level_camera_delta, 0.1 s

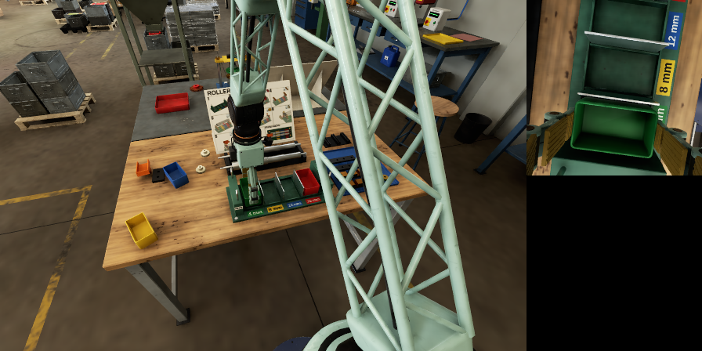R -51 667 598, 0 100 0, 26 0 -97, 108. Base. Head -15 45. Camera 738, 0 71 71, 100 0 0

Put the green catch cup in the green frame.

R499505500500500500491 E500500
